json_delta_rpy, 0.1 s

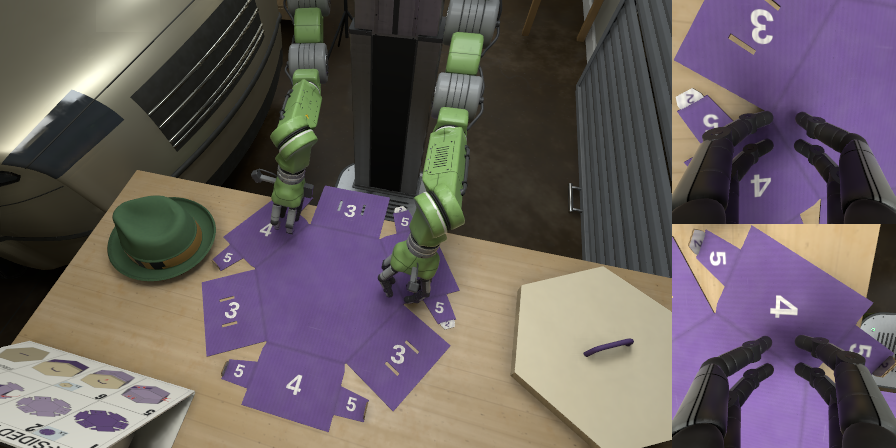R 554 -138 46, 20 -16 -97, -98 -8 -18, 24, tips 18 -20 147, 18 20 147, -18 20 147, -18 -21 147. L 663 168 44, 19 -16 -97, -1 -99 16, 24, tips 18 20 146, 18 -20 147, -18 -20 147, -18 20 147. Base. Camera 1042 181 868, -52 -20 -83, -27 96 -6

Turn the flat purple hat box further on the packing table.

{"right": {"position": {"x": -9.3, "y": 4.2, "z": -0.6}}, "left": {"position": {"x": 9.3, "y": 6.0, "z": -0.9}}}
